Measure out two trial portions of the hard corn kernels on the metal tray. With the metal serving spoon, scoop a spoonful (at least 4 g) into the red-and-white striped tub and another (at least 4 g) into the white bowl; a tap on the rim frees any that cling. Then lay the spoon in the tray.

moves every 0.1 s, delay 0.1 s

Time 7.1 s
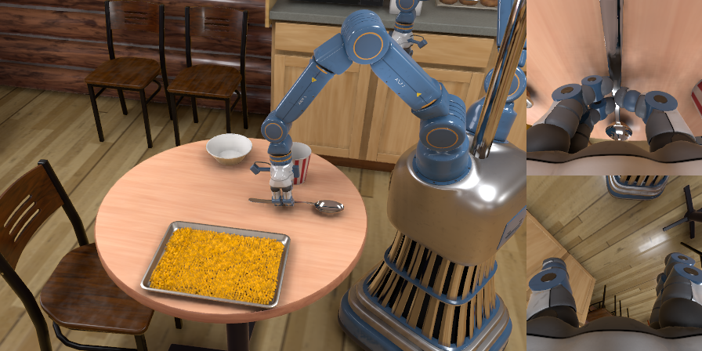C536 R618673654500600500427500432114t500428616i515570617m485570617e680584623 L518716522513598487524510597000t500512608i515490612m485491612e559602525

Li500504499m500503499
hold
hold
hold
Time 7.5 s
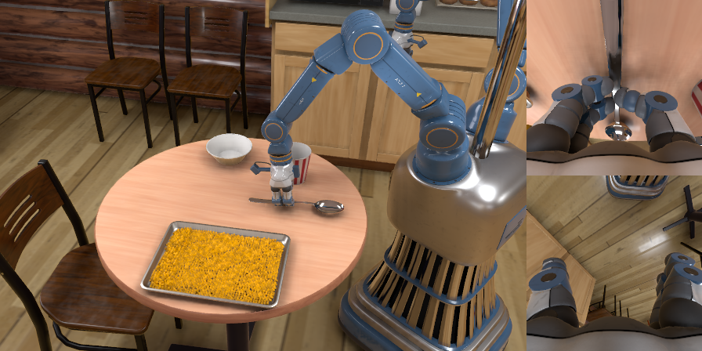C536 R618673654500600500427500432114t500428616i515570617m485570617e680584623 L518716522513598486524510597000t500512608i515491612m485491612e559602525

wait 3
L500498500
L501495500
L500491500
L501488500
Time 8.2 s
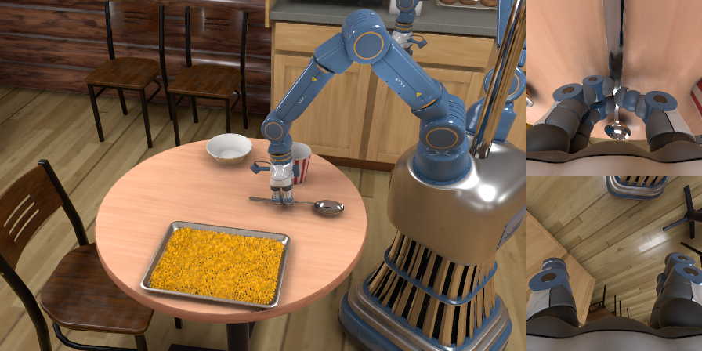C536 R618673654500600500427500432114t500428616i515570617m485570617e680584623 L518715522513598487524510597000t500512608i515491612m485491612e560601524

L500485500
L500484500
L500486500
L500489500
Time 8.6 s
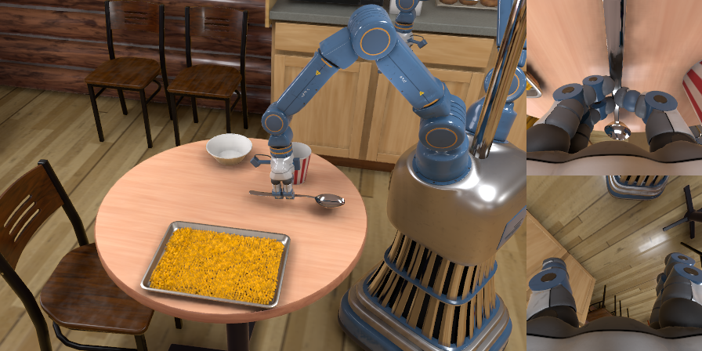C536 R618673654500600500427500432114t500428616i515570617m485570617e680584623 L518709522513598487524510597000t500512608i515491612m485491612e563598523

L500494499
L500497499
hold
hold
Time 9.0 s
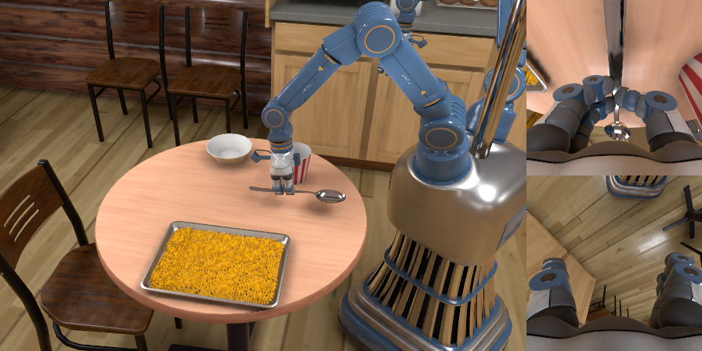C536 R618673654500600500427500432114t500428616i515570617m485570617e680584623 L518706522513598487524510597000t500512608i515491612m485491612e564597523

L499499497501504500500
L498498492502508500500
L496496485504515500500
L495495479505521500500
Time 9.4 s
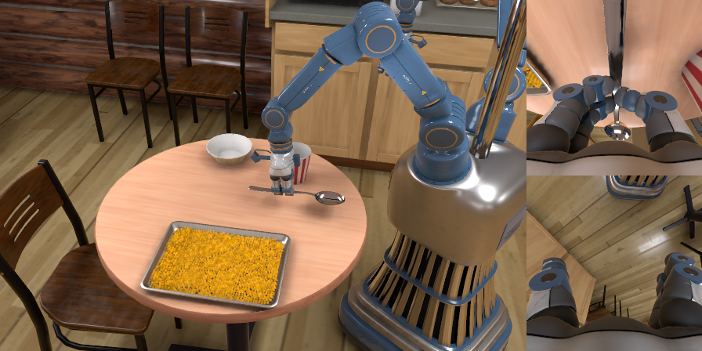C536 R618673654500600500427500432114t500428616i515570617m485570617e680584623 L517706519512599488532508594000t500512608i515491612m485491612e565597521

L494495474506526499500
L495494471507530499500
L495494471508532498500
L494494472508533497500
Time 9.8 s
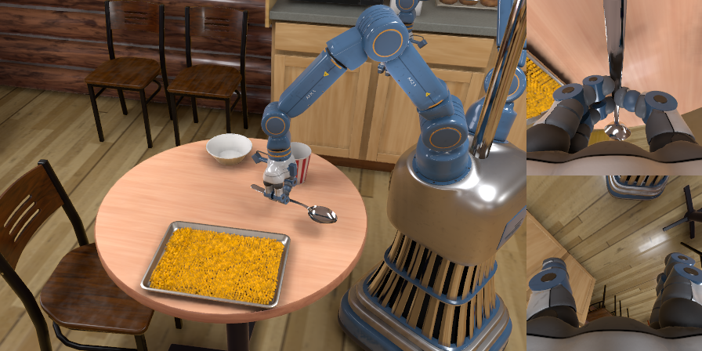C536 R618673654500600500427500432114t500428616i515570617m485570617e680584623 L514704508509599493567499574000t500512608i515491612m485491612e566597514

L492496473507533495500
L491497473506534494500
L491496471506536494500
L491496467506538493500
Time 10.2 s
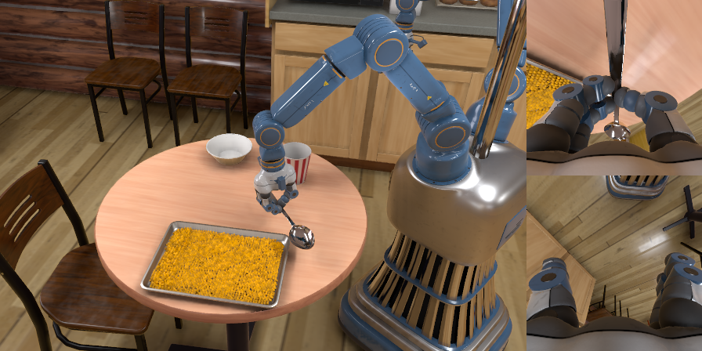C536 R618673654500600500427500432114t500428616i515570617m485570617e680584623 L510702496515599498594487531000t500512608i515491612m485491612e563602508

L493497464504538492500
L495497463503538491500
L494496465502538491500
L492497466500538491500
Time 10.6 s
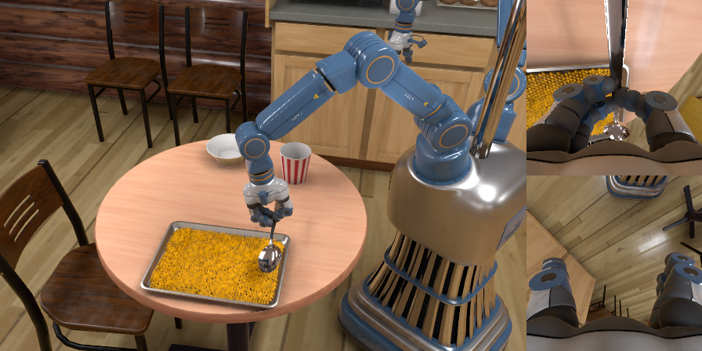C536 R618673654500600500427500432114t500428616i515570617m485570617e680584623 L507700480525597493593474475000t500512608i516491612m485491612e557611503

L492497467498537491500
L492497468497537491500
L492497468496538491500
L491497467495538491500
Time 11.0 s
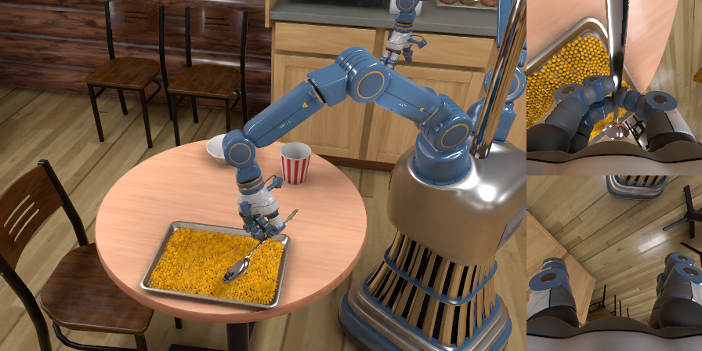C536 R618673654500600500427500432114t500428616i515570617m485570617e680584623 L503699466529592475561462431000t500512608i516491612m485491612e553617502

L492497467494537493500
L494497467493537494500e507495494
L496497465493539495500
L497498463493541496500
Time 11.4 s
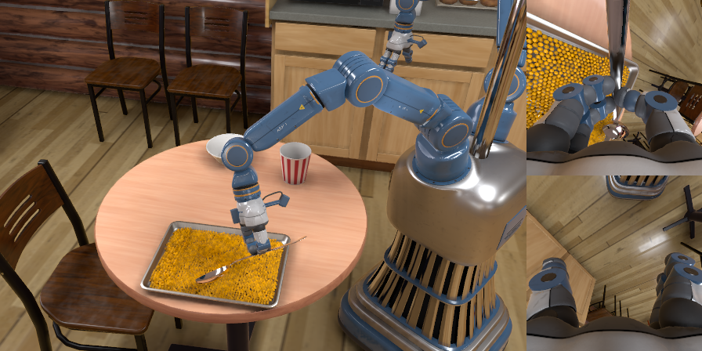C536 R618673654500600500427500432114t500428616i515570617m485570617e680584623 L499698452518586452510450414000t500512608i516491612m485491612e555616499

L495499463492541498500
L492500465492539499500
L492501473491531500500
L493503483491521501500
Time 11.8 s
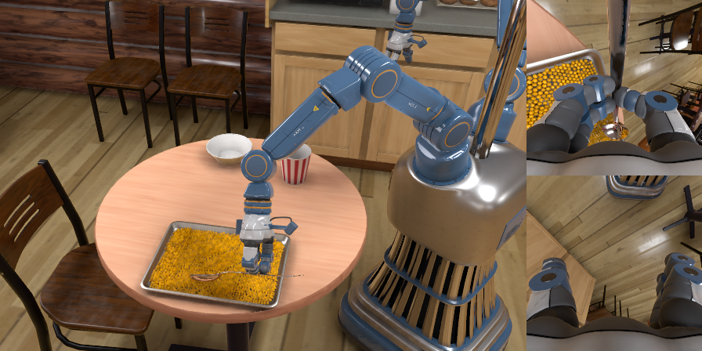C536 R618673654500600500427500432114t500428616i515570617m485570617e680584623 L497698438492580441465442426000t500512608i516492612m485491612e560612497

L495510495492511502500
L499516502492504502500
L501515506
L502510509498500501500
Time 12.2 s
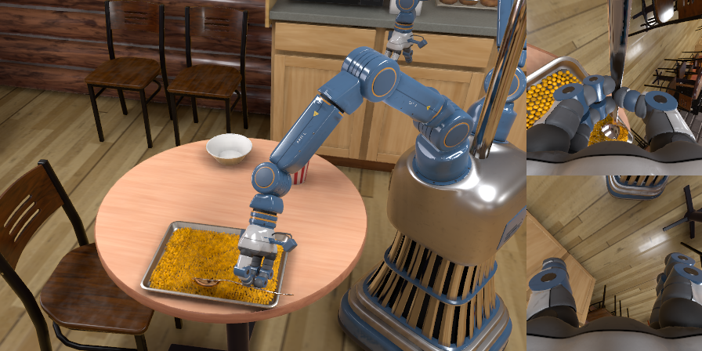C536 R618673654500600500427500432114t500428616i515570617m485570617e680584623 L495703434478571433452433444000t500512608i516492612m485491612e557614499

L503505515
L504502522
L504500528
L505500531
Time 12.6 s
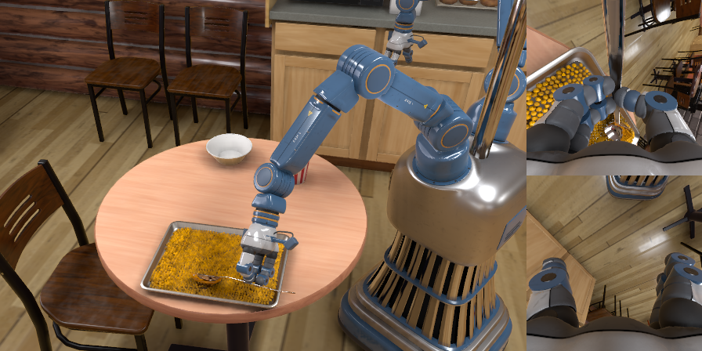C536 R618673654500600500427500432114t500428616i515570617m485570617e680584623 L496705442478571433452432444000t500512608i515491612m485491612e557611503

L506500532501500500500
L506501532502500500500
L505500533
L505500533501500499500
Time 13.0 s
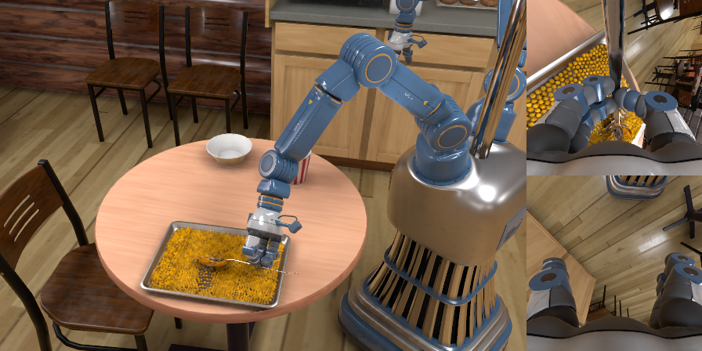C536 R618673654500600500427500432114t500428616i515570617m485570617e680584623 L499706456478572434453433443000t500512608i515491612m485491612e559607508

L505500532502500499500
L505501529
L504501524504500499500
L503502518507500499500
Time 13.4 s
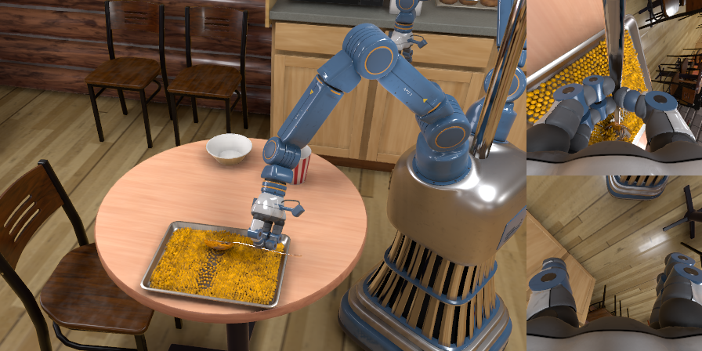C536 R618673654500600500427500432114t500428616i515570617m485570617e680584623 L501706468478573435452434442000t500512608i515491612m485491612e560605511

L502503512511500498500
L502504505515500497500
L500505500518500497500
L500506496520500497500
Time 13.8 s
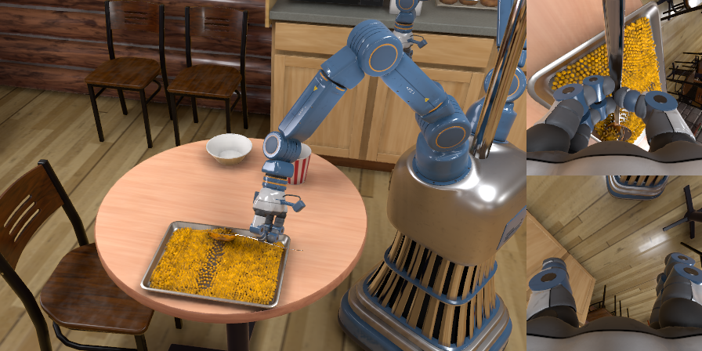C536 R618673654500600500427500432114t500428616i515570617m485570617e680584623 L503707473482585450450448430000t500512608i515491612m485491612e563603508

L499507494522500496500
L499508492524500496500
L499509491526500496500
L498508490527501496500
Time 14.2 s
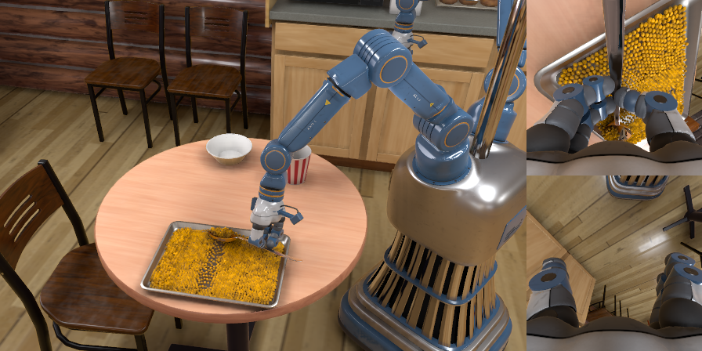C536 R618673654500600500427500432114t500428616i515570617m485570617e680584623 L502711470488597481448477417000t500512608i515491612m485491612e565608494

L498504489526501496500e505529460
L499497490523501497500
L503483497515502498500
L508471509507504499500
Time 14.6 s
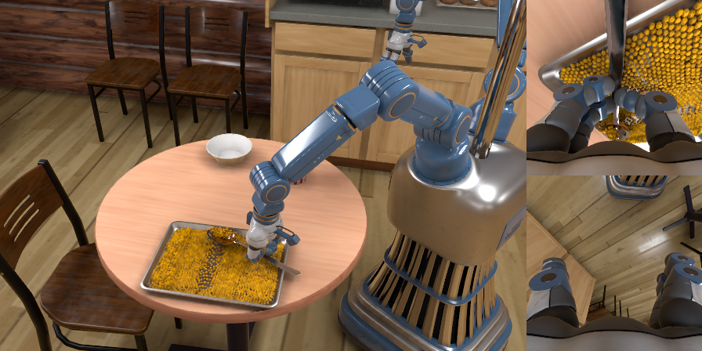C536 R618673654500600500427500432114t500428616i515570617m485570617e680584623 L501712466493599513447508415000t500512608i515491612m485491612e566617482

L513459519503506500500
L518455526502508500500
L521460529501510499500
L523468531500511499500
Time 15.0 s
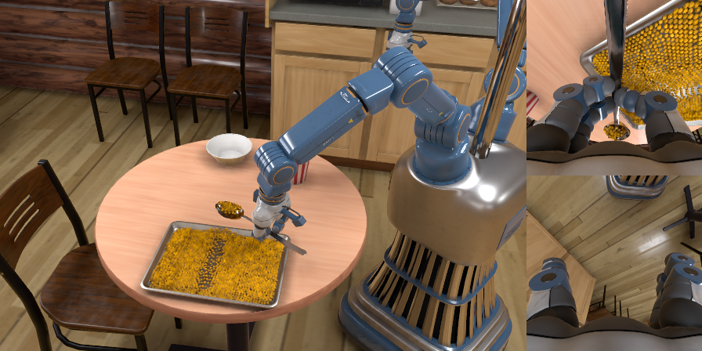C536 R618673654500600500427500432114t500428616i515570617m485570617e680584623 L506696473496598521440514421000t500512608i515491612m485491612e573607486

L525476535499512500500
L527481538498513500500
L528485541496514500500
L528488541495514500500
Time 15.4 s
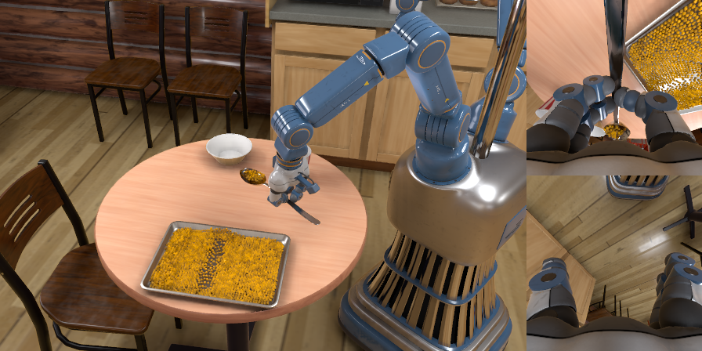C536 R618673654500600500427500432114t500428616i515570617m485570617e679584623 L518684488500598519427513433000t500512608i515491612m485491612e582593499

L527492538494513500500
L525496534494512501500
L523500532494511502500
L521502529494510502500
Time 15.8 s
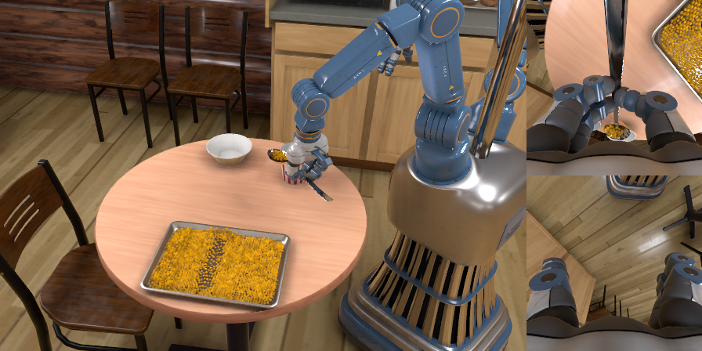C536 R618673654500600500427500432114t500428616i515570617m485570617e679584623 L530681504502599510415507448000t500512608i515491612m485491612e591584513

L516502523495508501500
L511501516496506501500e509496516
L506501508
hold
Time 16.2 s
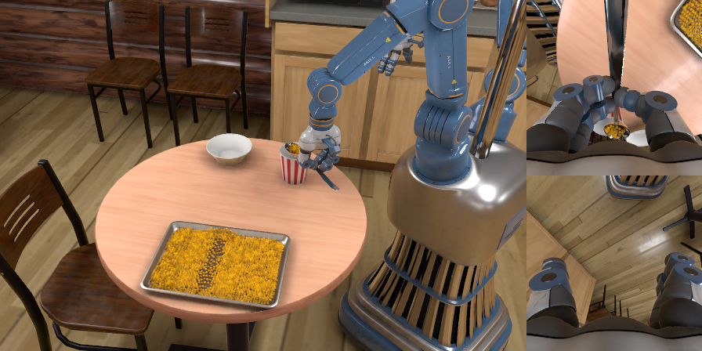C536 R618673654500600500427500432114t500428616i515570617m485570617e680584623 L538682515500600501409500459000t500512608i515491612m485491612e599580523

hold
L500499500501500500500
L500499500
hold
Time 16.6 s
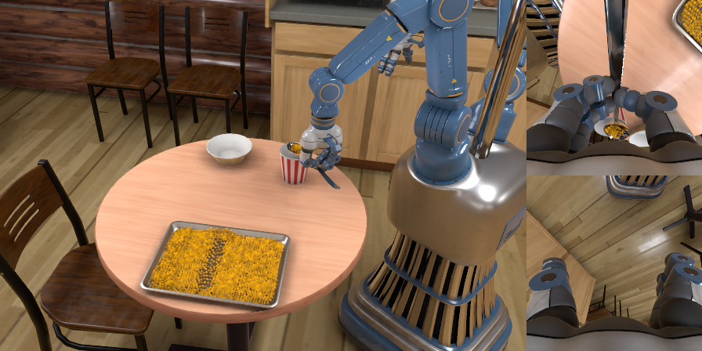C536 R618673654500600500427500432114t500428616i515570617m485570617e680584623 L538682515500600501409500459000t500512608i515491612m485491612e599580523

hold
hold
hold
L501496502494499502500
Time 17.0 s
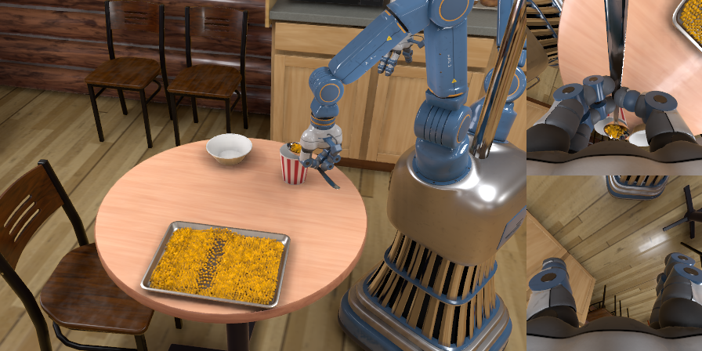C536 R618673654500600500427500432114t500428616i515570617m485570617e680584623 L538682515500600502409500459000t500512608i515491612m485491612e599580523

L502492505487498505500
L504488508482499507500
L504485511479500508500e521497547
L505484513476500509500e524502560
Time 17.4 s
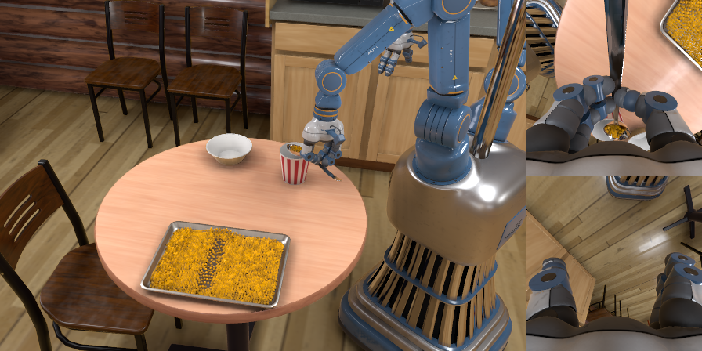C536 R618673654500600500427500432114t500428616i515570617m485570617e680584623 L539678518492598481410484459000t500512608i515491612m485491612e606578537

L506484516475500509500e526509568
L507484519475500510500
L508485521475500510500
L509486522475500509500
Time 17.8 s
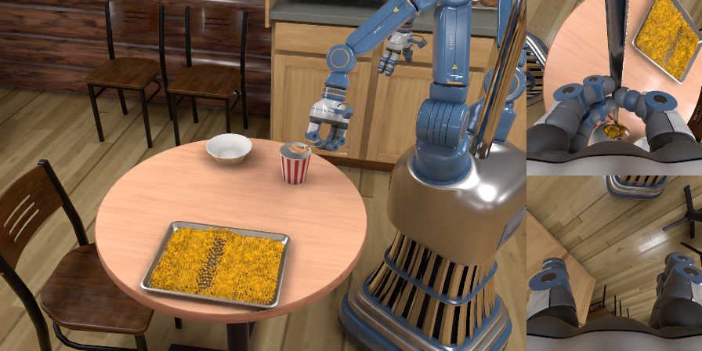C536 R618673654500600500427500432114t500428616i515570617m485570617e680584623 L541672524479584450414460469000t500512608i515491612m485491612e616583560

L509488523476500509500
L508490522477500509500e528546556
L508493520479500508500e525547547
L507495518482500507500e519537531
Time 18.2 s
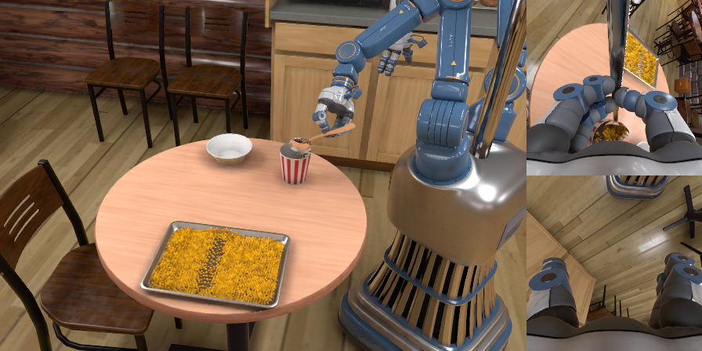C536 R618673654500600500427500432114t500428616i515570617m485570617e680584623 L545667534468557424421439488000t500512608i516492612m485491612e630600587

L506497515485500506500e512525518
L504498510490500504500e506513509
L502498506494500502500e502505503
L501499503
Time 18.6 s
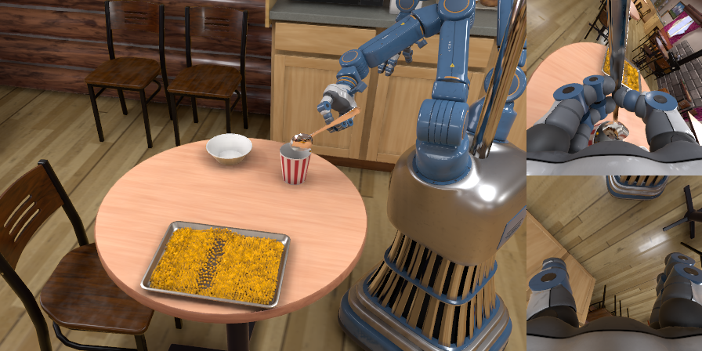C536 R618673654500600500427500432114t500428616i515570617m485570617e679584623 L548666541464534413428431503000t500512608i516492612m485491612e636612597

hold
hold
hold
hold
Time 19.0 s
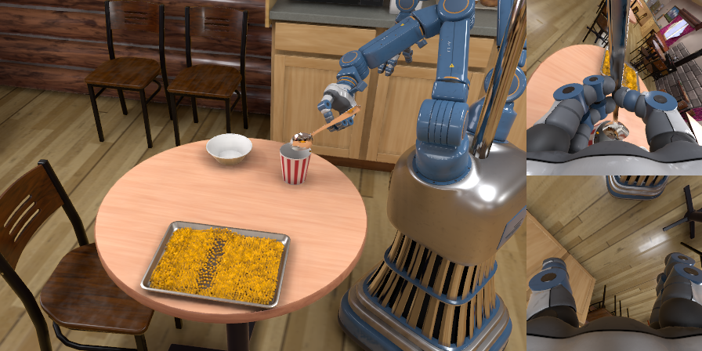C536 R618673654500600500427500432114t500428616i515570617m485570617e680584623 L548666541464533413428431504000t500512608i516492612m485491612e636612597

L496495492501499500500e492490494
L492491484503498500500e484481488
L487492475504497501500e478482489
L482495468505497501500e472487493
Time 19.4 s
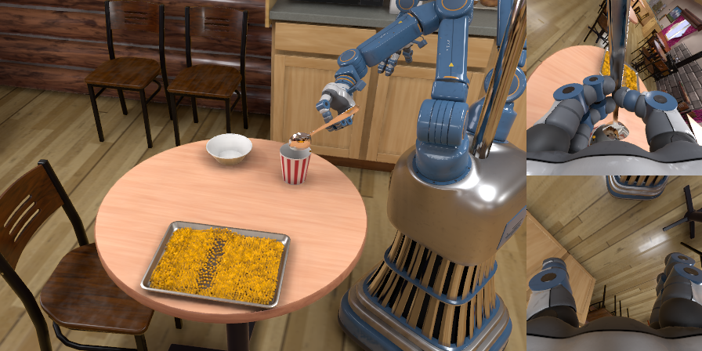C536 R618673654500600500427500432114t500428616i515570617m485570617e680584623 L546663537466535413428431500000t500512608i516492612m485491612e630606593

L477499459507496501500e461488492
L473502452509495501500e453487488
L477503457508496501500e458490487
L483502468505498502500e469493489
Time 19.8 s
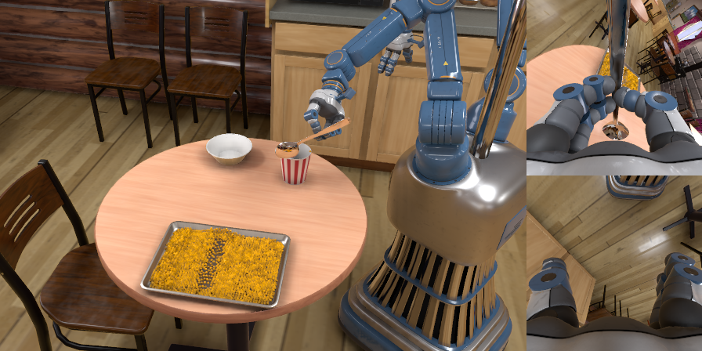C536 R618673654500600500427500432114t500428616i515570617m485570617e680584623 L535664519472545415429431488000t500512608i516492612m485491612e611601589

L486500475504498502500e474491486
L487501476505497501500e474480469
L488503476505498500500e476466443
L489502480503499501500e481465433
